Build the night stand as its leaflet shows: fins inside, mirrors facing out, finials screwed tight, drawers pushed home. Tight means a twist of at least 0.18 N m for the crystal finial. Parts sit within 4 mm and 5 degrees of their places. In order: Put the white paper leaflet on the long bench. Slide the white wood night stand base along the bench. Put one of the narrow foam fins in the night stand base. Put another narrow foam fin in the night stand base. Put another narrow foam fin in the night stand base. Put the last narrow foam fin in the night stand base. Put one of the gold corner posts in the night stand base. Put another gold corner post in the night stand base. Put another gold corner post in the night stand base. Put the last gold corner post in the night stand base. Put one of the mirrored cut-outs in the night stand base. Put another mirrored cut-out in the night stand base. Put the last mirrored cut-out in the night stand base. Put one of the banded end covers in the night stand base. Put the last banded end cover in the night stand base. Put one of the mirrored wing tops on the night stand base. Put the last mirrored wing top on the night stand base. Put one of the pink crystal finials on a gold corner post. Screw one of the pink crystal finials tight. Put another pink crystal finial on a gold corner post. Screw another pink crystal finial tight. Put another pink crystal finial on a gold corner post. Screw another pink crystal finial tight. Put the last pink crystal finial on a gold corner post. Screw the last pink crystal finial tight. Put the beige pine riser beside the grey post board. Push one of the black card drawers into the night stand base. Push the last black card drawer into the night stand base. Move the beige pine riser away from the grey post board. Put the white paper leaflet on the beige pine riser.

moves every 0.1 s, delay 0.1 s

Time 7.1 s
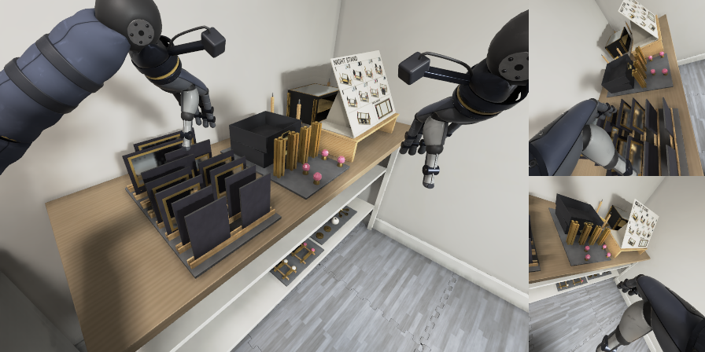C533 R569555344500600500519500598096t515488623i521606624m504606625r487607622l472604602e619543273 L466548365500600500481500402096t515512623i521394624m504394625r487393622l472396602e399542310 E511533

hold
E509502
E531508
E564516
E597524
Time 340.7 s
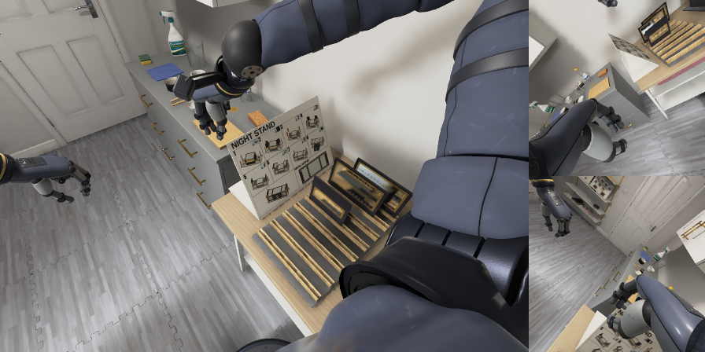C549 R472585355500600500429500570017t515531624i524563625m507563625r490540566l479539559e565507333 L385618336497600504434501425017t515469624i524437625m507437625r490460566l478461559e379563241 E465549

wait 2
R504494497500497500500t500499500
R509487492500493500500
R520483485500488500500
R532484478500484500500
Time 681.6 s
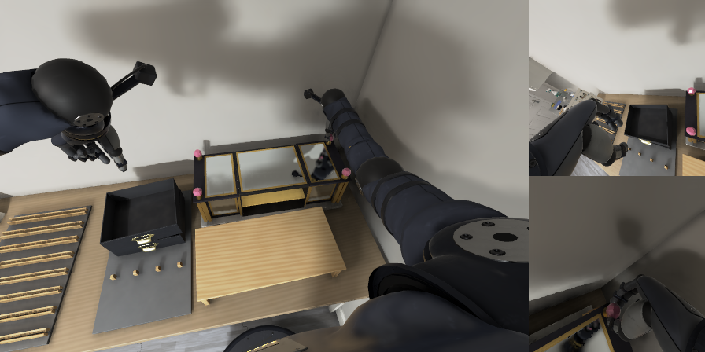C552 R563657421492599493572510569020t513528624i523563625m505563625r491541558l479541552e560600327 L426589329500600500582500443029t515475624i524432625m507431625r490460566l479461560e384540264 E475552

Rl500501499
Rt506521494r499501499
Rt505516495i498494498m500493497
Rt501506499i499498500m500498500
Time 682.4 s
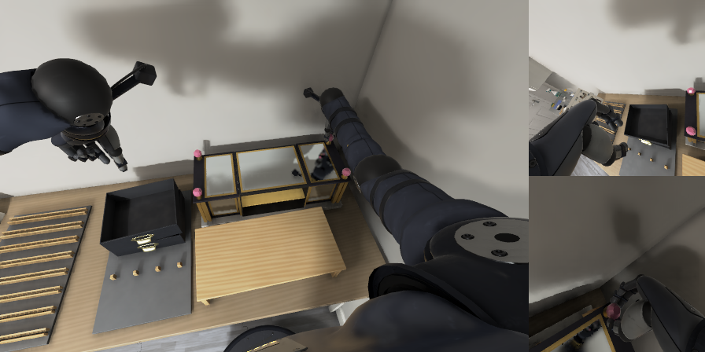C552 R562657421493599492568511572025t513525624i524565625m505566625r490542557l478542551e561601326 L426589329500600500582500443029t515475624i524432625m507431625r490460566l479461560e384540264 E475552

R500500500500462500500t501495500i500505500m501506500r500499504l500500503
R501499499500458500500t502497500i499504500l501498505
R501500499500457501500i499503500l500499503
R501500500500457501500r500500502l500498504
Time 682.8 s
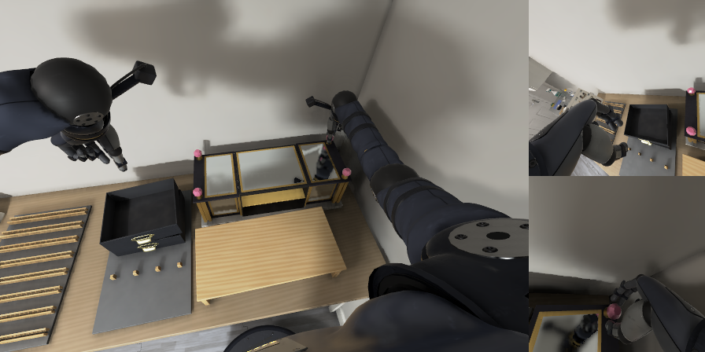C552 R562657421498599490528511595035t514521624i524570625m506571625r490541560l478541554e569602323 L426589329500600500582500443029t515475624i524432625m507431625r490460566l479461560e384540264 E475552

R500499501500458500500t501505500i500497500m500496500r500500505l500499505
R499499501501467500500t500508500i500492500m500492500l501499504
R500499500501478501500t501508499i500497500m500497499r500500502l501500501
R501500499500490501500t500499500i500499500m500498500r500500501l501500500
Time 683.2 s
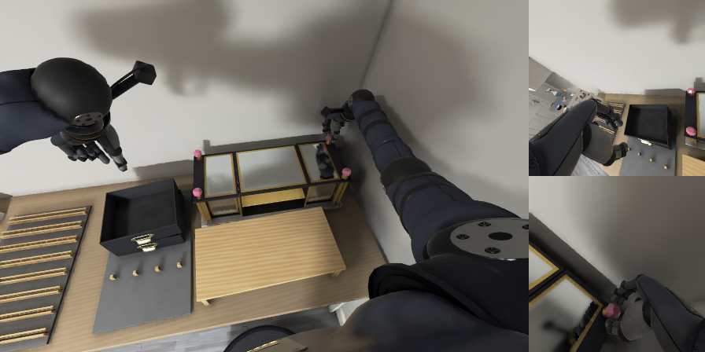C552 R562657421504599490468510594026t515526624i524566625m506566625r490541565l479539560e572597325 L426589329500600500582500443029t515475624i524432625m507431625r490460566l479461560e384540264 E475552

R501499500500499500500i500496500m500496500
R500500500500508500500i500496500m500496500
R500501500500516500500t500501500i500499500m500498500
R500501499499528500500t501514497i499495498m500496498r500500499l500500499
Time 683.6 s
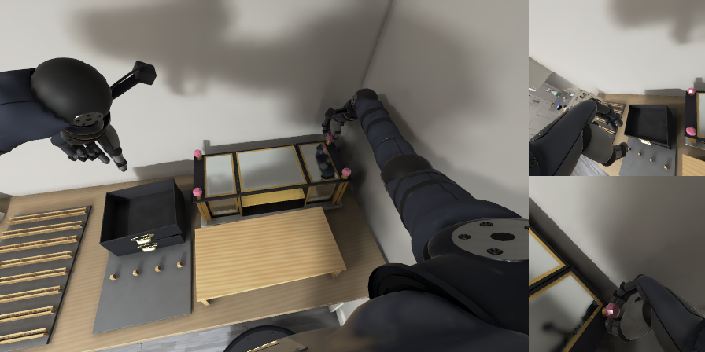C552 R563657421503599491467510594025t515525624i524565626m506564625r490540566l479539559e572597325 L426589329500600500582500443029t515475624i524432625m507431625r490460566l479461560e384540264 E475552

R500500499499538500500t502525493i498490497m499491496r500500497l500500497
R500499499500542500500t502521494
R500499500500543500500t503523492i498488496m500490495r500500497l501500497
R500500501500543500500t503524491i498486495m500488495r500500497
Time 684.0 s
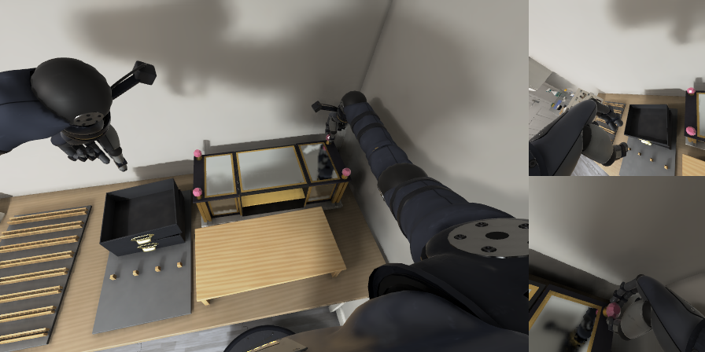C552 R563657420497599490524511596020t515529624i523565625m506563624r490540563l479539557e569602323 L426588329500600500582500443029t515475624i524432625m507431625r490460566l479461560e384540264 E475552

R500499501500542500500t504526490i498485495l501501498
R499499500500533499500i498487495r500500497l500501498
R499499501500522499500t504525491i498487496l500500498
R500499501500511500500t504524491i498488496m500490495r500501497l500500498
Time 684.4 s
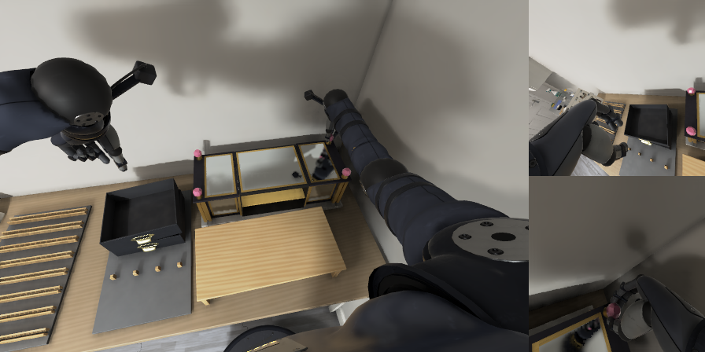C552 R563657420493599493570510571020t514529624i523564625m506563624r490540560l479540554e560599327 L426589329500600500582500443029t515475624i524432625m507431625r490460566l479461560e384540264 E475552

Rt504523492m500490496l500501498
Rt504522492i499489496m500491496r500501498
R499499501r500501498l500501499
Rt503516495i499492498m500493497r500501499
Rt501506499i499498500m500498499r500500501
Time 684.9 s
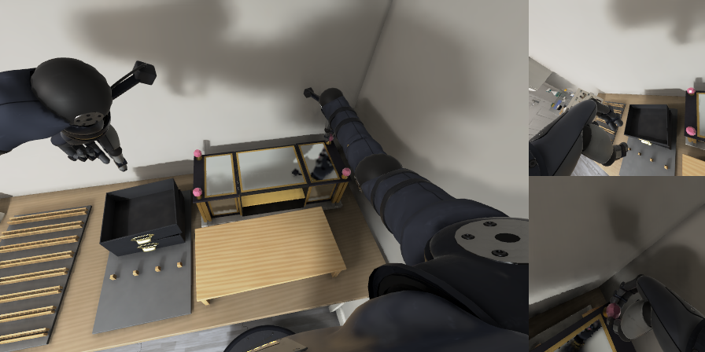C552 R563657421492599493574510566020t514528624i524564625m506563624r490542556l478541551e559599327 L426588329500600500582500443029t515475624i524432625m507431625r490460566l479461560e384540264 E475552

R499499501500498500500t500499500i499501500m500501500l500499501
R499499501500491500500t500498500i499502500m500502500
R499499501500483500500t500497500i500503500m500503500
R499500500500472501500t500497500i500504500m500504500
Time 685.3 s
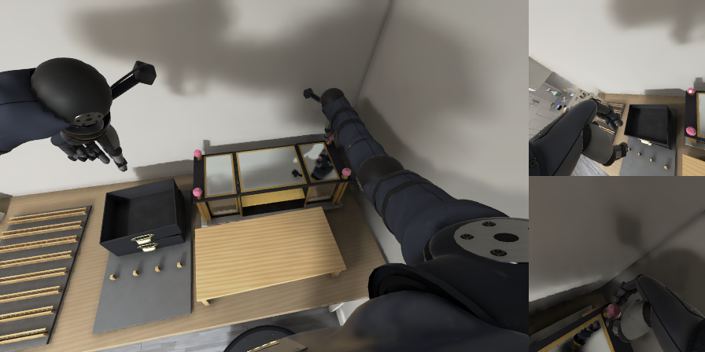C552 R562657421494599492565510575026t514525624i523566625m506565625r490541558l478540552e562600326 L426589329500600500582500443029t515475624i524432625m507431625r490460566l479461560e384540264 E475552

R500500500500462501500t501495500i500505500m500507500r500500502l501499503
R501500499500457500500t501497500l501499504
R501499499500457500500r500499506l500500502
R500500500500457500500i500501500l500500502
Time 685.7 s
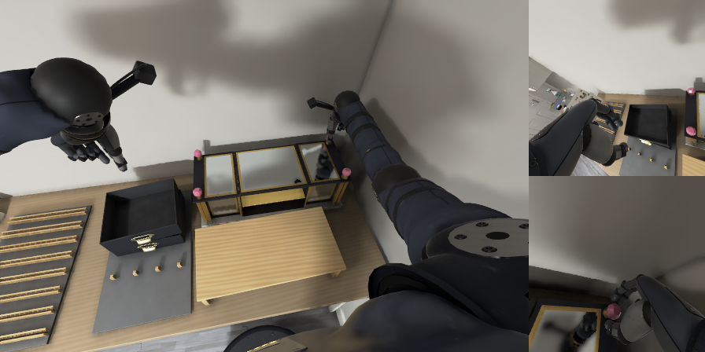C552 R562657421498599489520511597035t515522624i523571625m506572625r490541560l479539555e569602323 L426589329500600500582500443029t515475624i524432625m507431625r490460566l479461560e384540264 E475552

R500500500500459501500t500504500i500497500m500497500r500499505l500500504
R500500500500467501500t500511500i500490500m500489500
R500500500501478501500t501507499i500497500m500498500r500500501
R500499500501489501500t500501500i500499500m500499500r500500501
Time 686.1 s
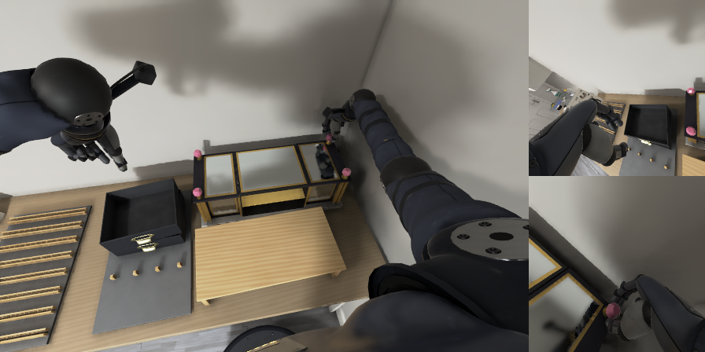C552 R563657421504599490465510593024t515527624i523566625m506565625r490540566l478539559e572597325 L426589329500600500582500443029t515475624i524432625m507431625r490460566l479461560e384540264 E475552

R501499500500499500500t500501500i500499500m500499500
R500500500500508500500t501514496i499492498m500492498r500500499l501500499
R500500500500517500500t502526491i499486496m499487495r500500497l501500497
R500500500499529500500t503531488i498484495m499487495
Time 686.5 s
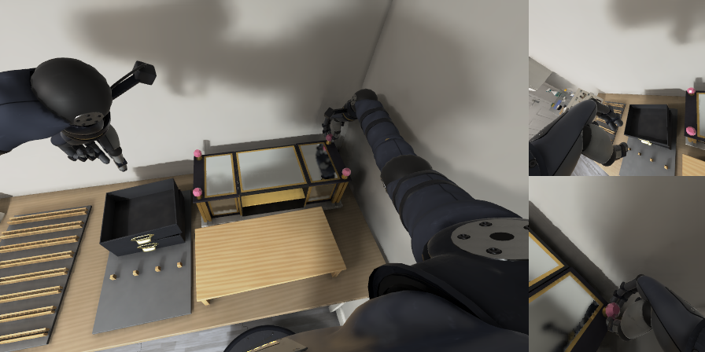C552 R563657421503599490470510595021t515528624i523565625m506564624r490540565l479539559e572597325 L426589329500600500582500443029t515475624i524432625m507431625r490460566l479461560e384540264 E475552

R500500500499538500500m499488495r500500497l501500497
R500500500500543500500t505530488i497484495m500488495r500500497
R500500500500544500500i498485495l500500498
R500500501500544500500t505527490m500489496r500500497l500500498
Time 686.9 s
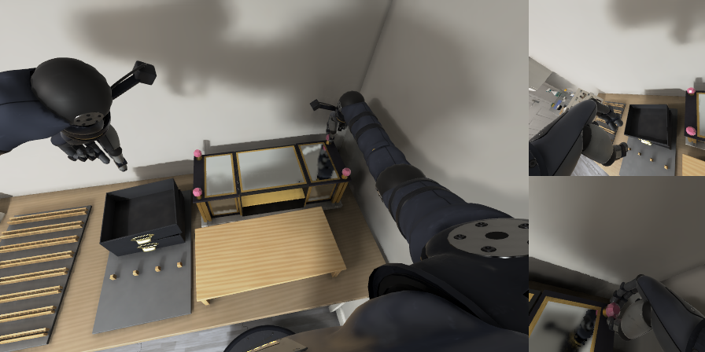C552 R563657421496599490533511594020t514529624i524564625m506563624r491540561l479539555e569602323 L426588329500600500582500443029t515475624i524432625m507431625r490460566l479461560e384540264 E475552

R499500501500543499500t505526490i498487495m499490496l500500498
R499500501500534499500t505525491i498488496m499491496r500500497l500501498
R499500501499522499500t505523492i498489497m499492497r499501498l500501498
R499500501499511500500t506522493
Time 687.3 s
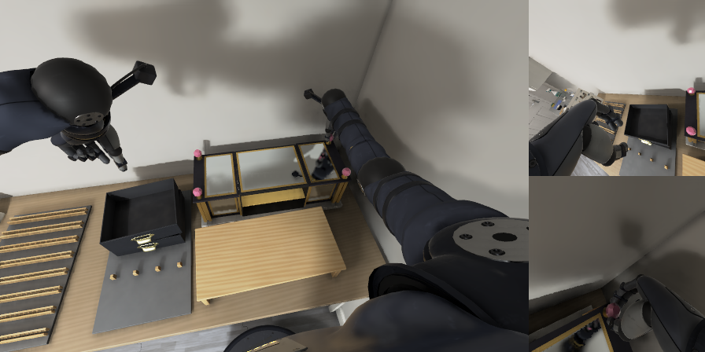C552 R563657421492599493574510567020t513529624i524564625m506563624r490540558l479540552e560599327 L426589329500600500582500443029t515475624i524432625m507431625r490460566l479461560e384540264 E475552

R499500501500504500500i498490497r500501499l500501499
Rt506521493m500493497r500501499
Rt505520494l500501499
Rt504515496i499492498m500495498
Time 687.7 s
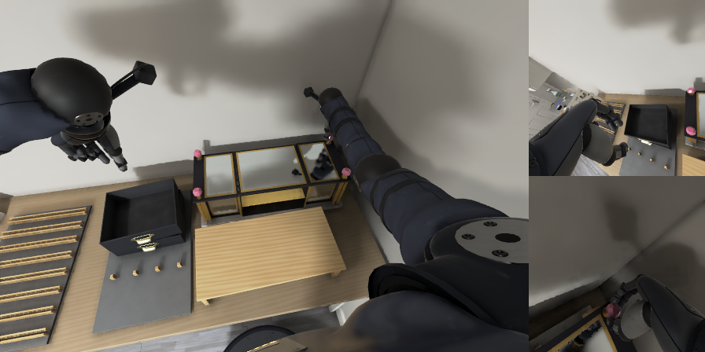C552 R563657421492600494576510564020t514528624i523564625m505563624r490541557l478542551e559599328 L426588329500600500582500443029t515475624i524432625m507431625r490460566l479461560e384540264 E475552

Rt501505499i500497499m500498499
R499500502499497500500t500499500i500501500m500501500l500499501
R499500501499491500500t500498500i500502500m500502500
R499500501500483500500t500498500i500504500m500504500
R499501500500471501500t500497500i500504500m500504500
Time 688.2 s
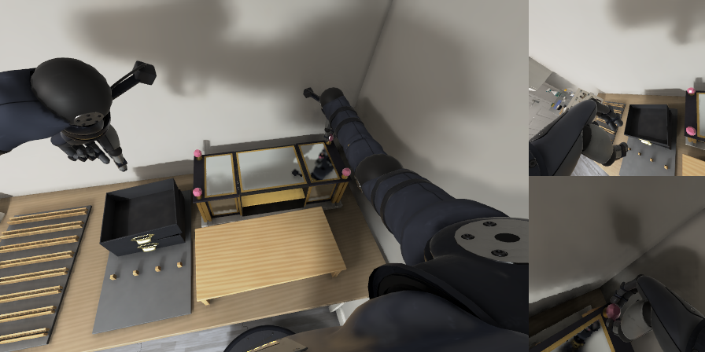C552 R563657421493599493570510571025t513526624i523566625m505565624r490541557l478541552e560599327 L426589329500600500582500443029t515475624i524432625m507431625r490460566l479461560e384540264 E475552

R500501500500461501500t501495500i500505500m500507501r500500503l501499503e527506489
R501500499500457500500t501496500i500504500r500499504
R501500499500456500500t501498500m501503501r500499507
R500500500500456501500m501501500l500500502
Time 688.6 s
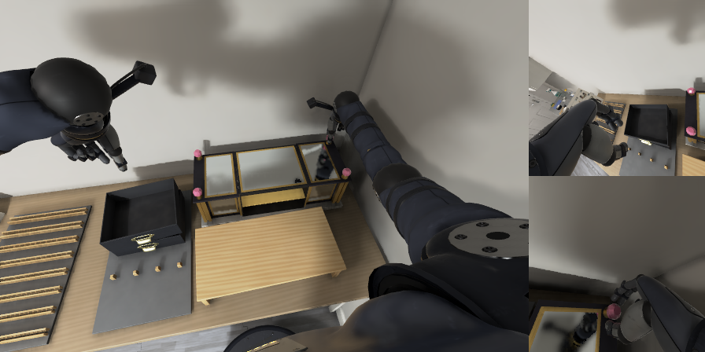C552 R562657421498599490522511597036t514521624i523572625m506572625r490540560l479540555e569601323 L426588329500600500582500443029t515475624i524432625m507431625r490460566l479461560e384540264 E475552

R500500500500458501500t501505500i500496500m501496500r500500505l500499505
R500499500501466500500t501509500i501492500m500492500
R500499500501477500500t501508499i500496499m500496499r500500501l500500502
R500499500500489501500t500499500i500498500m500497500l500500501
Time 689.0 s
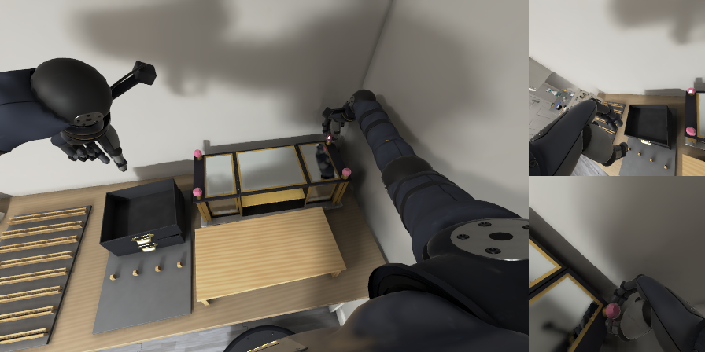C552 R563657421504599491468510594026t515526624i524567625m506566625r490540566l479539559e573597324 L426589329500600500582500443029t515475624i524432625m507431625r490460566l479461560e384540264 E475552

R500499500500499501500t500503499i500498499m500498499
R500500500500508500500t501514497i499492499m500493498r500500498l501500499
R500501500499517500500t502525492i498488497m499489496r500500497l501500497
R500500500499528500500t503528490i498487496m499488495r500500497
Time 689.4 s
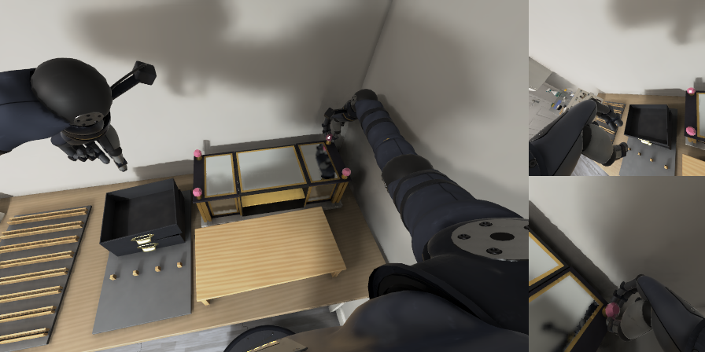C552 R563657421503599490474511596021t515528624i523564625m506563624r490540564l479539558e573598324 L426589329500600500582500443029t515475624i524432625m507431625r490460566l479461560e384540264 E475552

R500500500500537500500t504530488i498486495m499488495r500500497l501500497
R500500500500541500500r500500497
R499500500500543500500t504528489m500489495r500500497l501501498
R499500501500543499500t504526490i498487496m500490496r500500497l500500498
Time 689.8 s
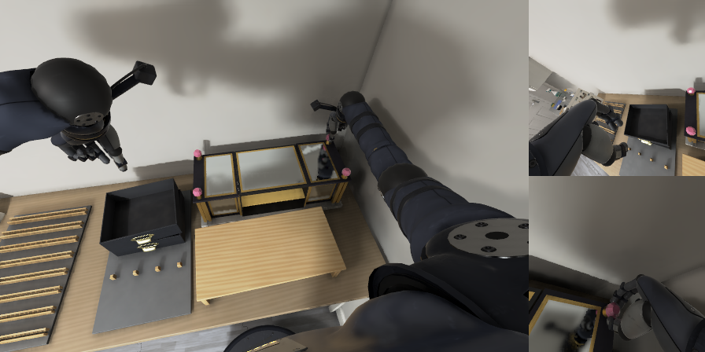C552 R563657421496599490531511595020t514529624i523564625m506562624r490540561l480539555e569601323 L426588329500600500582500443029t515475624i524432625m507431625r490460566l479461560e384540264 E475552

R499500501500541499500t504525491l500500498
R499500501500532500500t504524491i499489496m500491496r500501497l500500498
R499500501500522500500t504523492l500501498
R499500501499512500500i499490497m500492497
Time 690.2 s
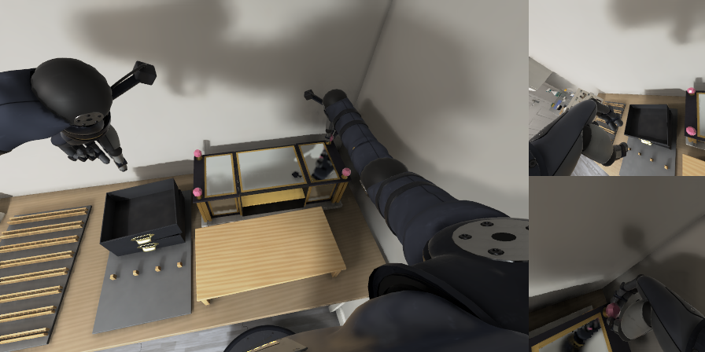C552 R563657421492599493569510572020t513529624i523564625m506563624r491540558l479539553e563600326 L426589329500600500582500443029t515475624i524432625m507431625r490460566l479461560e384540264 E475552

Rt505522493r499501499l500501499
Rt506522492l500501499
hold
R499500502500499500500t504517495i499492498m499493498r500501500
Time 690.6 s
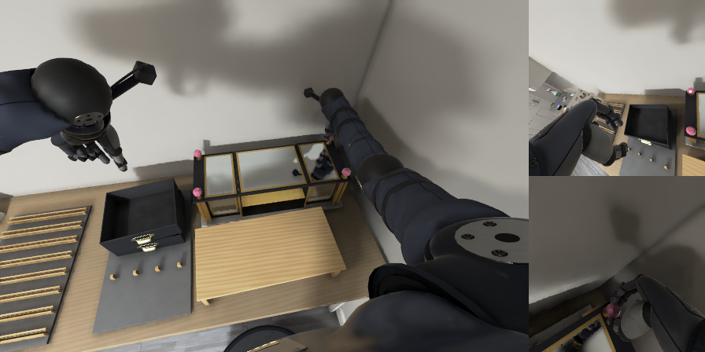C552 R563657421492599493574511567020t514529624i524564625m507563624r490541556l478541551e560599327 L426588329500600500582500443029t515475624i524432625m507431625r490460566l479461560e384540264 E475552

Rt501506499i500497499m500498499
R499500502500497500500t500499500i500501500m500501500r500499500
R499500502500491500500t500498500i500502500m501502500r500499500
R499500501500483500500t500498500i500504500m500504500l500500501
R499501500500472500500t501497500i500505500m500504500
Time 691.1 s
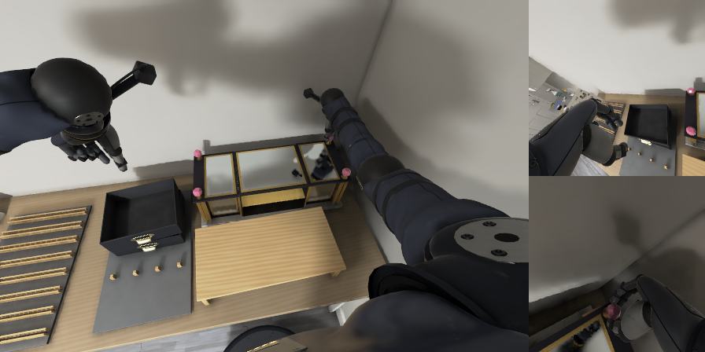C552 R563657421493599493567510573025t513525624i524565625m507565625r490541557l478541551e563600326 L426589329500600500582500443029t515475624i524432625m507431625r490460566l479461560e384540264 E475552

R500500500500463501500t502495500i500505500m500506500r500499502
R501500499499459501500t502496500i500504500r500499506l501498505
R501499500500458500500t501498500l500499504
R500500500500457500500
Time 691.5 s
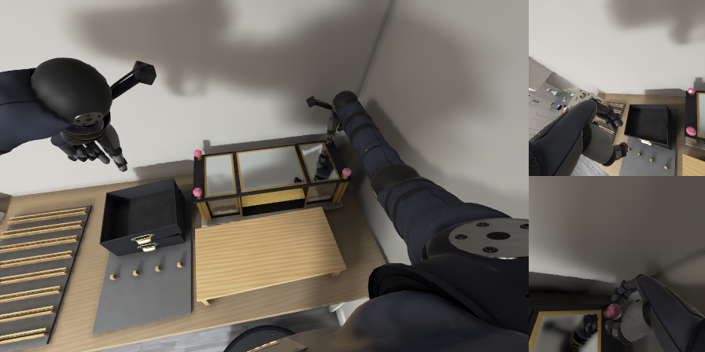C552 R562657421497599489528511596035t514521624i524571625m507571625r490540559l478540553e569601323 L426589329500600500582500443029t515475624i524432625m507431625r490460566l479461560e384540264 E475552

R500500500500459500500t500505501i500497501m500497501r500500505l500500504
R500500500501468501500t500511501i500490501m500490501l501499504
R500499500501478501500t501509499i499497500m499497500r500501502l501499502
R500499499500489501500t500502500i500496500m500498500r500501500l500500501
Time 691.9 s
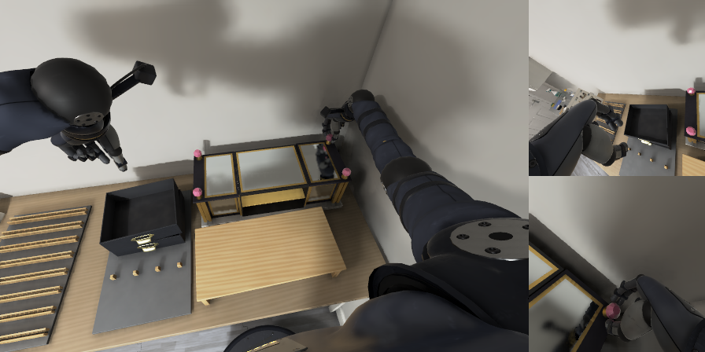C552 R563657421503599490468510594025t515526625i524566626m507565626r490540566l479539559e572597325 L426589329500600500582500443029t515475624i524432625m507431625r490460566l479461560e384540264 E475552

R500499500500498500500t500505499i500496499m500497499
R500500501500508500500t501515496i499491498m500492498r500500498l500500499
R500500500500518500500t502525492i498487496m499488496r500500497l501500497
R499500500500532500500t503529489i498486495m499488495r500500497e492517491
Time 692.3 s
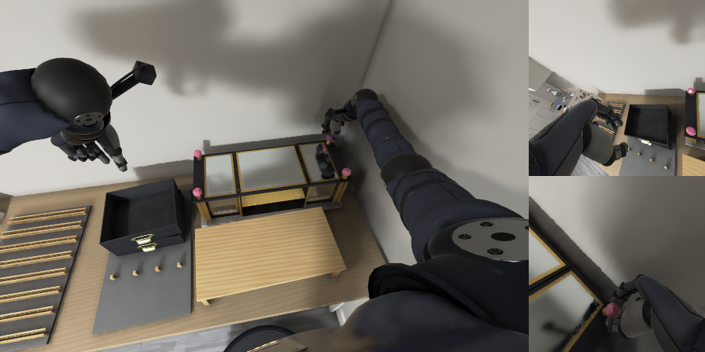C552 R563657421503599490467510594022t515527625i524564626m506564625r490540565l478539559e572597325 L426589329500600500582500443029t515475624i524432625m507431625r490460566l479461560e384540264 E475552

R500500500500544500500t504526491i498488496m499490496r500500497l501501497e481519492
R500500500500552500500t505523492m500492496r500500497
R500500501499556500500t506521493i497490497m500492497r500500497l500501498
R500499501500547499500t506520494i498490497m500493497r500500497l500500498
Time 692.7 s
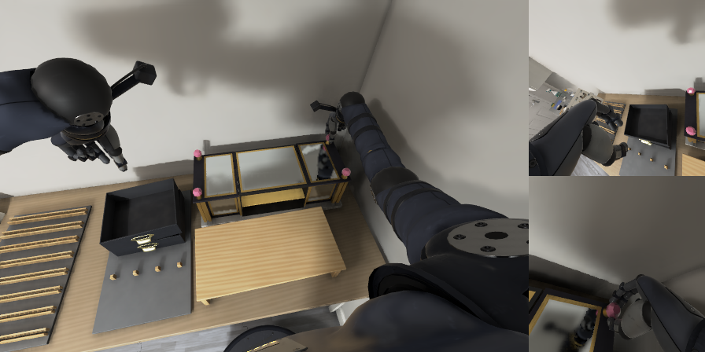C552 R563657421496599490534511593020t512529624i525563625m506563625r490540561l479540555e564603323 L426589329500600500582500443029t515475624i524432625m507431625r490460566l479461560e384540264 E475552

R500499501500531499500t507520494i498491497l500500498
R500499501500517499500t508519494r500501497l500501498
Rt510519495i498492498l500501498
Rm500493498
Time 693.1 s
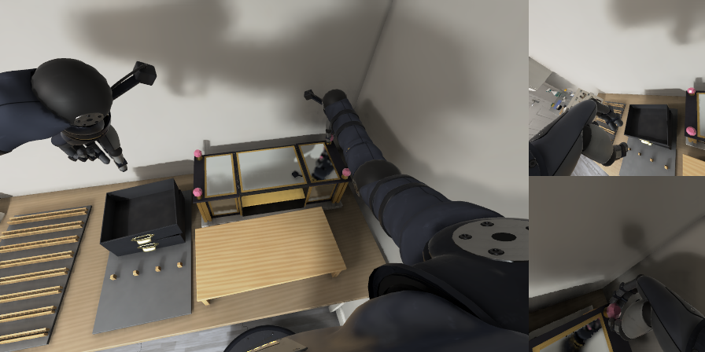C552 R563657421493599493569510572020t510528624i524562625m506563625r490541557l479541552e559601326 L426589329500600500582500443029t515475624i524432625m507431625r490460566l479461560e384540264 E475552

Rt511518495r499501499l500501499
Rt510517495i498493498m500494498
Rt505508498i499497499m500497499
Rt499500500i500501500m500500499r501499500l500499500
R500499501500495500500t499499500i500502500m500502500
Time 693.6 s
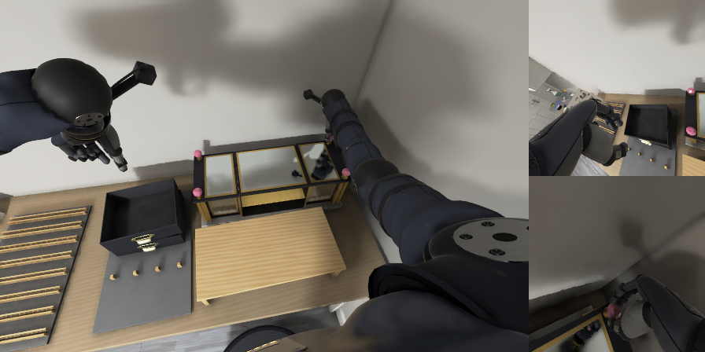C552 R563657421493599493569510572021t512528624i524563625m506563625r490542556l478542551e558601326 L426589329500600500582500443029t515475624i524432625m507431625r490460566l479461560e384540264 E475552

R500499500500487500500t500498500i500503500m500503500
R500500500499473500500t500497500i500504500m500504500
R500501499499457500500t502494500i500508500m500507500r500500503l501500501
R500500499500448501500t503496500r500499504l501499505
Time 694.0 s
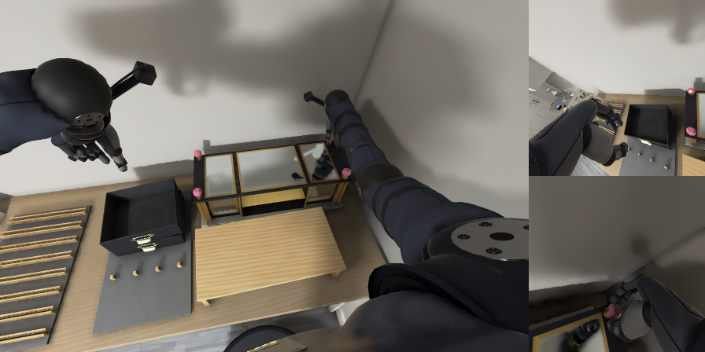C552 R563657421496599490545511589029t511524625i524567625m506568625r491541556l478541551e564603323 L426589329500600500582500443029t515475624i524432625m507431625r490460566l479461560e384540264 E475552

R500500499500448501500t503498500r499499507
R500500500500452501500t503508500i499495500m500495500r499500507l500499507e517483507
R500499501501464501500t502507500i499489500m500489500
R501499500501478500500t501507500i500495500
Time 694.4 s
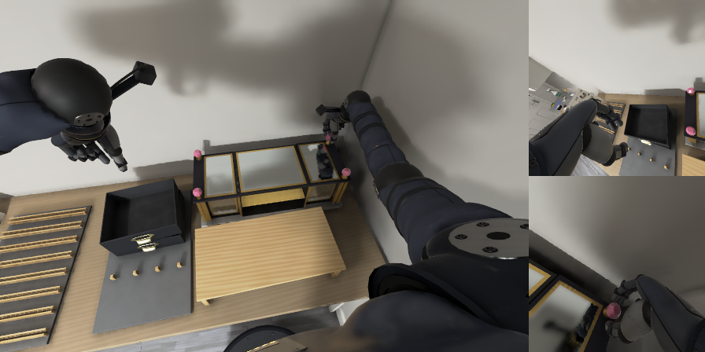C552 R562657421503599489475511596030t514525625i524569626m506569625r490540565l479539558e571598325 L426589329500600500582500443029t515475624i524432625m507431625r490460566l479461560e383540264 E475552

R499500499500490500500t500501500i500495500m500495500
R500500499500499501500t500508498i499496499m500499499l500500499
R500500499500509501500t501519494i499490497m500495497r500500497l500500497
R500500499500518500500t502520494m500494497l501500497
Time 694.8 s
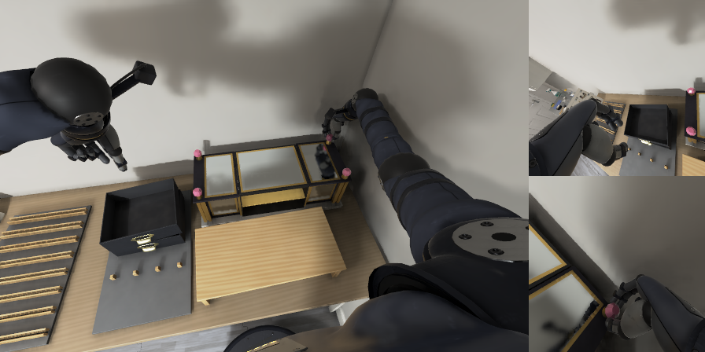C552 R563657421503599490465510593022t515527625i524565626m506563625r490540566l478539559e571598325 L426589329500600500582500443029t515475624i524432625m507431625r490460566l479461560e384540264 E475552

R500500500500530500500i499489497m500493497r500500497
R500500500500540500500t504517495i498490497r500500497l501501498
R500500500500545500500t506518495m500492497l501501498
R500499500499543500500t509519495i497490497m499491497r500500497l500500498
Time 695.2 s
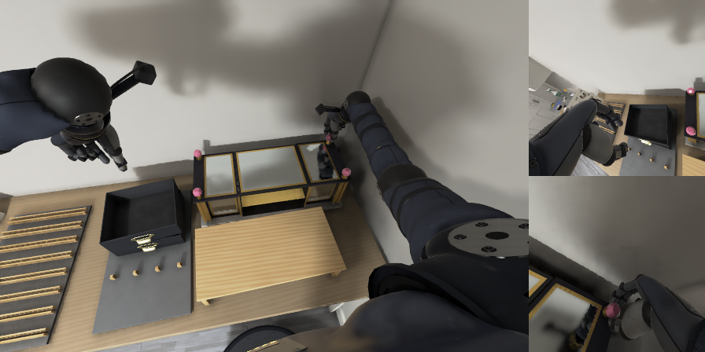C552 R563657421499599490503510599019t510529624i525563625m506563625r490540562l479540556e571602322 L426588329500600500582500443029t515475624i524432625m507431625r490460566l479461560e384540264 E475552

R500499501499533499500t511520494r500500497l500500498
R500499501500522499500t513520494m499490496l500500498
R500499500500511499500t515519495m500492497r500501497l500501498
Rt515518495i498492497m500493497l500501498
